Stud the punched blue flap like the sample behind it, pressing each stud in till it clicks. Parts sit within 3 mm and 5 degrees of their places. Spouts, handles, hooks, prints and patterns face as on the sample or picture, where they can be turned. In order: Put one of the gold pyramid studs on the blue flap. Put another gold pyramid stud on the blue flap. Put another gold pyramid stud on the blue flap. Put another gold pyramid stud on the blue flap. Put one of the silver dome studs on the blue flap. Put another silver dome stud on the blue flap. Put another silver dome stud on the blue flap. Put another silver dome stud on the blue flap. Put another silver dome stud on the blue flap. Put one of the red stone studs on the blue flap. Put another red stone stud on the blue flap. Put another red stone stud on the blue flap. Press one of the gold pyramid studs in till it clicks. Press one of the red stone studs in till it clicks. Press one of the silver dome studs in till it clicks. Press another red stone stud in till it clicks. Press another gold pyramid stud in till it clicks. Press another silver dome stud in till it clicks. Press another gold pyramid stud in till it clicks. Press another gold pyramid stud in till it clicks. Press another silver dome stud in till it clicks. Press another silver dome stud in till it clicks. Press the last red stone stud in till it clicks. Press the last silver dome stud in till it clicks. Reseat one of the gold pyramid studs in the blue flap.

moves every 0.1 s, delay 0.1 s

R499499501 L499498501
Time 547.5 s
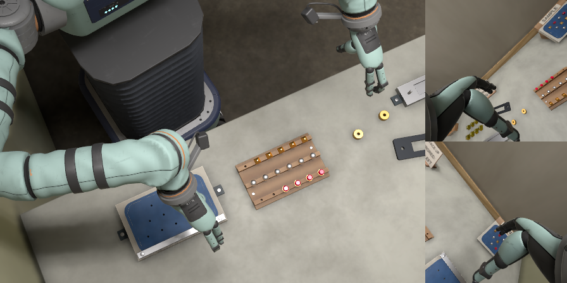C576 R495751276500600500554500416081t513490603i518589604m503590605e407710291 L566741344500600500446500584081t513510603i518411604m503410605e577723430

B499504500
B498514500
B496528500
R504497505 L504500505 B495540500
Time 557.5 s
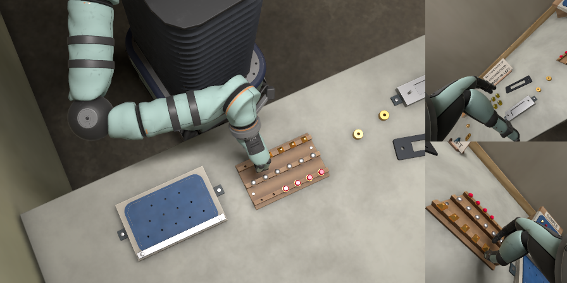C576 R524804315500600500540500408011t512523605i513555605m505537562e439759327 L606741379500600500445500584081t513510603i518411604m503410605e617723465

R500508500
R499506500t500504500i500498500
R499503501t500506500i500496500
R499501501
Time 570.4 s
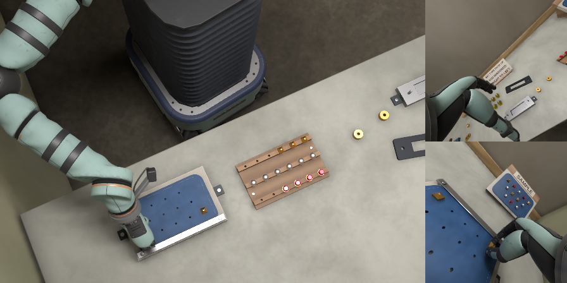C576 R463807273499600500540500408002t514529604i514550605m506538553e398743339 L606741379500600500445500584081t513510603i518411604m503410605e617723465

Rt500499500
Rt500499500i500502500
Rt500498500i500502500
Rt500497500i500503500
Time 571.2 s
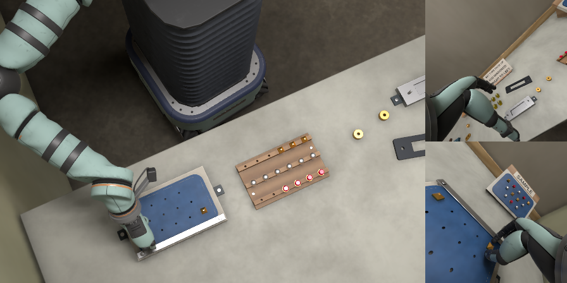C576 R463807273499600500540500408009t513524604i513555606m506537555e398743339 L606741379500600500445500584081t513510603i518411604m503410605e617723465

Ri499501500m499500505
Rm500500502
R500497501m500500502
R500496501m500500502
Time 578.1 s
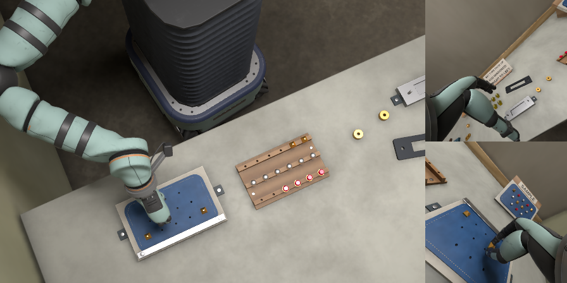C576 R471803285500600500540500408002t513528604i513549605m506537554e397740339 L606741379500600500445500584081t513510603i518411604m503410605e617723465

R500501501
hold
R500499502
hold
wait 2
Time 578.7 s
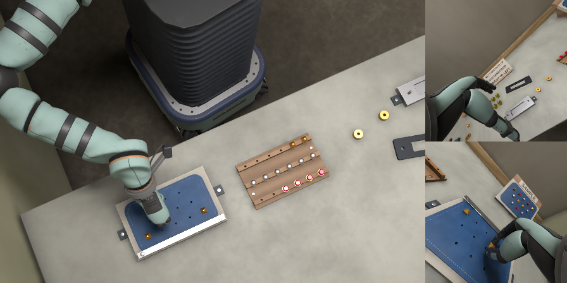C576 R471805285499600500540500408002t513528604i513549605m506537554e397741339 L606741379500600500445500584081t513510603i518411604m503410605e617723465

hold
R501498501
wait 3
R500500502
R501501502
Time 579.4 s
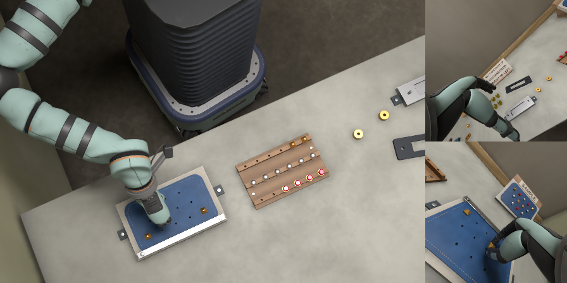C576 R472804285499600500540500408002t513528604i513549605m506537554e398741339 L606741379500600500445500584081t513510603i518411604m503410605e617723465

R501502501
R500503501
R499502501
R499501501
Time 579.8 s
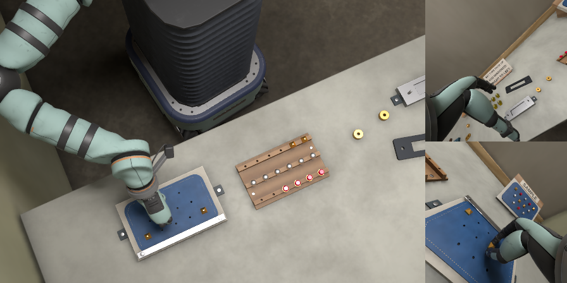C576 R472806285499600500540500408002t513528604i513549605m506537554e398742339 L606741379500600500445500584081t513510603i518411604m503410605e617723465

hold
hold
hold
Rt501506498i501495498
Rt500499500i500499500
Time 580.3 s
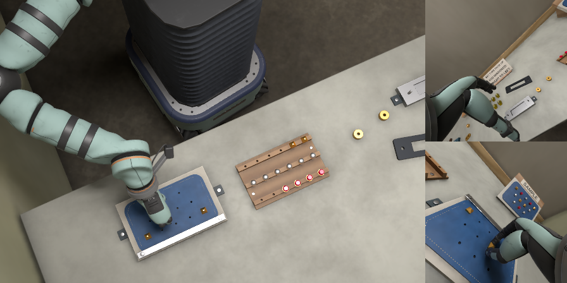C576 R472807285499600500540500408002t513528604i513549605m506537554e398743339 L606741379500600500445500584081t513510603i518411604m503410605e617723465

Ri500501500
Rt500498500i500501500
Rt500498500i500502500
Rt500497500i499503500
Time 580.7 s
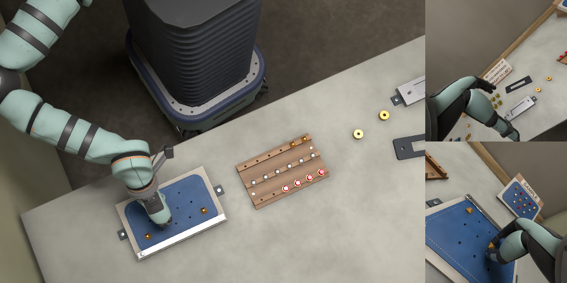C576 R472807285499600500540500408006t513526604i513551605m506537554e398743339 L606741379500600500445500584081t513510603i518411604m503410605e617723465

Rt500497500
Rt500499500i500503500m500500503
Ri500503500
Rm500498504
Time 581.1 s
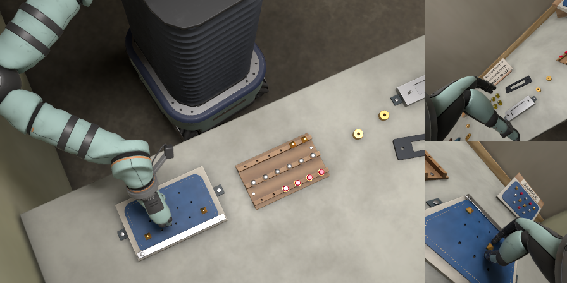C576 R472807285499600500540500408010t513523604i513554606m506537555e398743339 L606741379500600500445500584081t513510603i518411604m503410605e617723465

Rm500500505
R500498501
R500497501m500501503
R500496501
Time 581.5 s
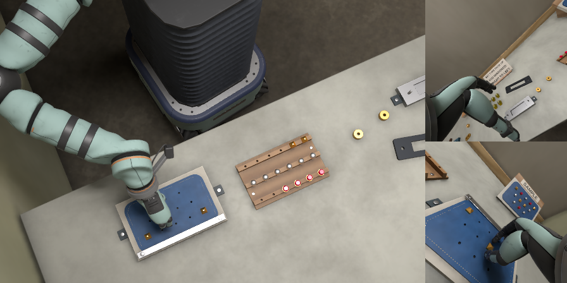C576 R472807285499600500540500408010t513523604i513556606m506537560e398743339 L606741379500600500445500584081t513510603i518411604m503410605e617723465

R500493501m500500502
R501489501
R507486505
R518486511
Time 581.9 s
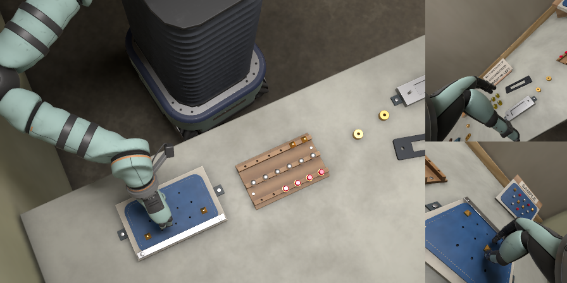C576 R473804285499600500540500408010t513523604i513556606m506537562e398741339 L606741379500600500445500584081t513510603i518411604m503410605e617723465

R529488516
R538492521
R543495524
R544497525
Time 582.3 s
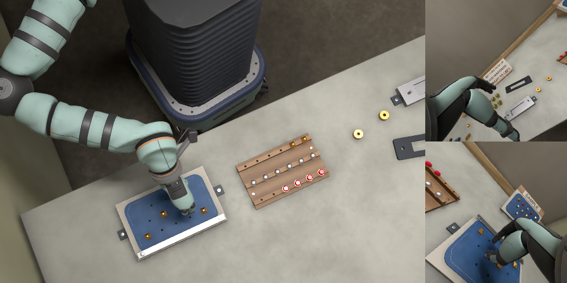C576 R486800293499600500540500408010t513523604i513556606m506537562e404744335 L606741379500600500445500584081t513510603i518411604m503410605e617723465

R544497525
R543498525
R544498524
R544499524
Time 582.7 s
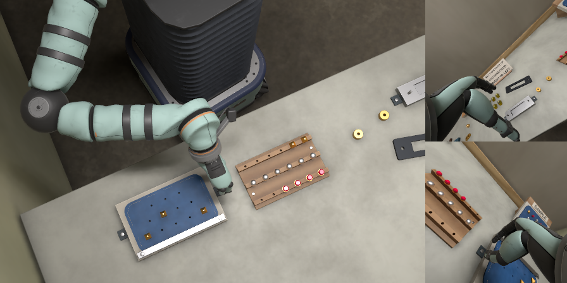C576 R506799304499600500540500408010t513523604i513556606m506537562e419752329 L606741379500600500445500584081t513510603i518411604m503410605e617723465

R543499524e545509493
R543499525
R544499525
R544500525
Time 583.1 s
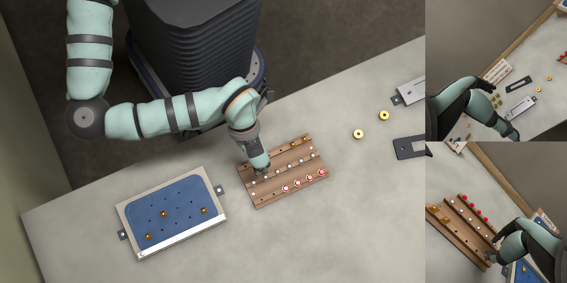C576 R526800314499600500540500408010t513523604i513556606m506537562e439756326 L606741379500600500445500584081t513510603i518411604m503410605e617723465

R539502522
R532504518
R523505514
R514505509
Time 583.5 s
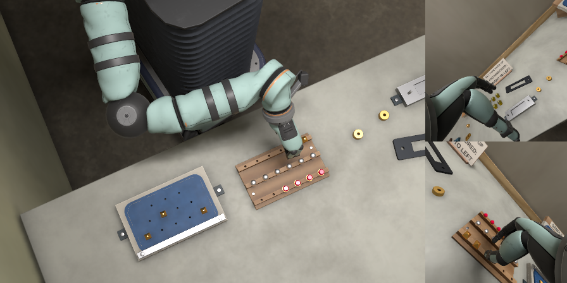C576 R542802323499600500540501408010t513523604i513556606m506537562e458760329 L606742379500600500445500584081t513510603i518411604m503410605e617723465

R506505504
R501503502
hold
hold
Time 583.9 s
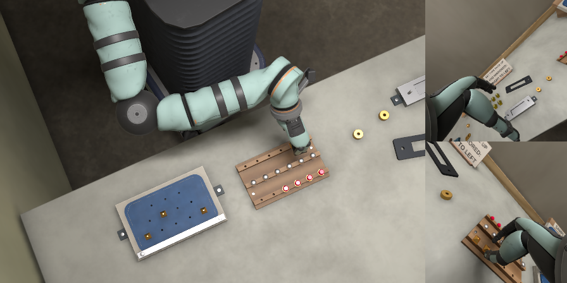C576 R545804325499600500540500408010t513523604i513556606m506537562e462761330 L606741379500600500445500584081t513510603i518411604m503410605e617723465

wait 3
R498499500
hold
R498498500
hold
hold
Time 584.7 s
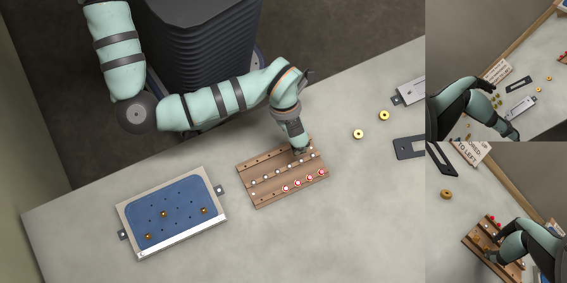C576 R545804325499600500540500408010t513523604i513556606m506537562e462762330 L606741379500600500445500584081t513510603i518411604m503410605e617723465

R499503500
R499507500
R499507501
R499506501t500502500i500496500
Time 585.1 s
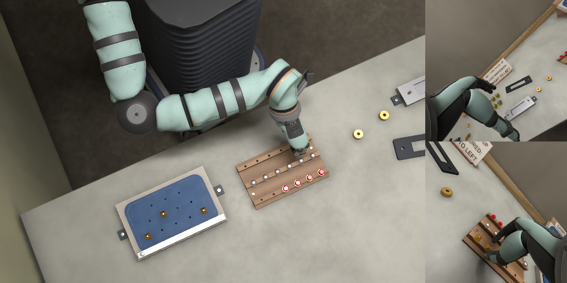C576 R545806325499600500540500408010t513523604i513556606m506537562e462763331 L606742379500600500445500584081t513510603i518411604m503410605e617723465

R499504501t500505500i500494500
Ri500494500
R498499500t500504500i501494500
Rt500501500
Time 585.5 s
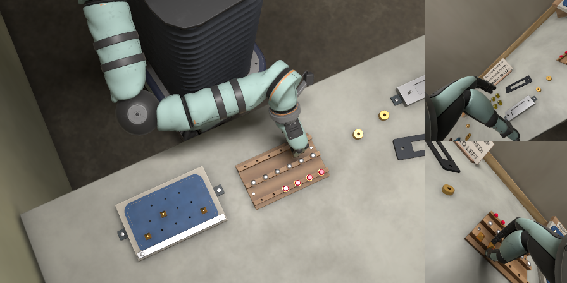C576 R545808325499600500540500408004t513527605i513551606m506537562e462764331 L606741379500600500445500584081t513510603i518411604m503410605e617723465

Rt500504499i501495498
R499498501t501509497i501491496m500500498
R499493501t501512496i501489496m500500497
R497486500i502490496
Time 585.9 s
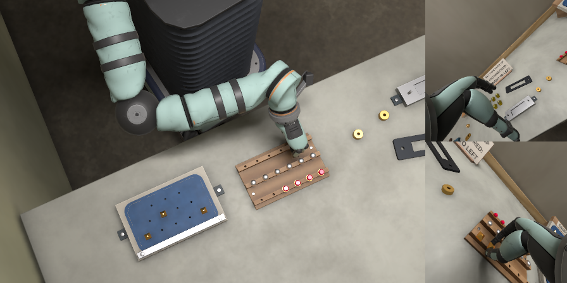C576 R545808325499600500540500408003t513528604i513549605m506537561e461764331 L606742379500600500445500584081t513510603i518411604m503410605e617723465

R488482495i502489496m500500497
R477482488
R465486482m500500497
R455491477e455488492
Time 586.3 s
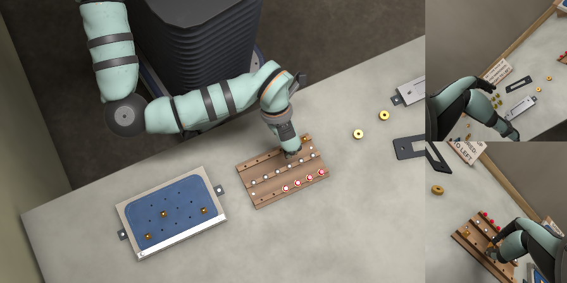C576 R538801321500600500540500408002t513528604i513549605m506537558e457761329 L606742379500600500445500584081t513510603i518411604m503410605e617723465

R451494474
R450497474m500500498
R451498475
R452498475
